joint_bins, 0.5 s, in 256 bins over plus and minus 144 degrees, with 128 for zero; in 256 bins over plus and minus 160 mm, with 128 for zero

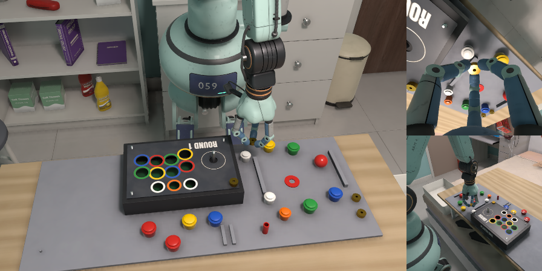R joints -12 24 130 -4 18 -87, 343 80 861, 1 1 -100, -23 97 0, 14, tips 0 -15 146, 13 7 147, -13 8 146. Torso joints 283. Base. Camera 1059 -87 1583, -71 4 -70, 5 100 1

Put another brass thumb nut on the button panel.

134 124 131 131 129 75 0 128 128 128 128 128 128 128 127 128 128 128 128 128
